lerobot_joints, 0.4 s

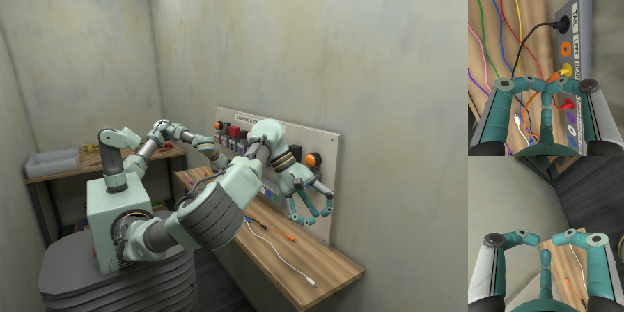R joints 157 56 -130 104 -138 131 42, 444 -475 283, 30 -51 -81, -41 70 -59, 23, tips 0 -19 133, 17 9 133, -17 9 132. L joints 125 40 -113 116 -134 102 69, 546 245 135, 53 26 -80, 72 36 59, 1, tips 0 7 130, 9 -3 133, -8 -3 133. Torso joints 218. Base. Camera 2 -878 640, 44 84 -31, 88 -48 -4
{"right_j1.pos": 157.4, "right_j2.pos": 55.5, "right_j3.pos": -130.2, "right_j4.pos": 103.7, "right_j5.pos": -138.0, "right_j6.pos": 131.3, "right_j7.pos": 42.2, "right_grip.pos": 16, "right_thumb_x.pos": 0.0, "right_thumb_y.pos": -19.3, "right_thumb_z.pos": 132.7, "right_index_x.pos": 16.9, "right_index_y.pos": 9.4, "right_index_z.pos": 132.7, "right_middle_x.pos": -16.7, "right_middle_y.pos": 9.4, "right_middle_z.pos": 132.4, "left_j1.pos": 125.0, "left_j2.pos": 40.2, "left_j3.pos": -113.1, "left_j4.pos": 116.5, "left_j5.pos": -134.3, "left_j6.pos": 101.8, "left_j7.pos": 68.5, "left_grip.pos": 1, "left_thumb_x.pos": 0.0, "left_thumb_y.pos": 7.3, "left_thumb_z.pos": 129.7, "left_index_x.pos": 9.4, "left_index_y.pos": -2.6, "left_index_z.pos": 132.8, "left_middle_x.pos": -8.2, "left_middle_y.pos": -3.3, "left_middle_z.pos": 132.9, "t1.pos": 217.6, "forward.pos": 0.0, "left.pos": 0.0, "turn_left.pos": 0.0}

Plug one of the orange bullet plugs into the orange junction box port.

{"right_j1.pos": 157.3, "right_j2.pos": 55.5, "right_j3.pos": -130.2, "right_j4.pos": 103.7, "right_j5.pos": -138.0, "right_j6.pos": 131.2, "right_j7.pos": 42.3, "right_grip.pos": 16, "right_thumb_x.pos": 0.0, "right_thumb_y.pos": -19.5, "right_thumb_z.pos": 132.3, "right_index_x.pos": 16.9, "right_index_y.pos": 10.2, "right_index_z.pos": 132.8, "right_middle_x.pos": -16.6, "right_middle_y.pos": 9.2, "right_middle_z.pos": 132.4, "left_j1.pos": 123.8, "left_j2.pos": 56.2, "left_j3.pos": -113.0, "left_j4.pos": 120.4, "left_j5.pos": -132.2, "left_j6.pos": 86.9, "left_j7.pos": 48.8, "left_grip.pos": 0, "left_thumb_x.pos": 0.0, "left_thumb_y.pos": 5.7, "left_thumb_z.pos": 128.6, "left_index_x.pos": 0.6, "left_index_y.pos": -0.2, "left_index_z.pos": 127.0, "left_middle_x.pos": -0.3, "left_middle_y.pos": 0.0, "left_middle_z.pos": 127.0, "t1.pos": 217.6, "forward.pos": 0.1, "left.pos": 0.0, "turn_left.pos": 0.0}
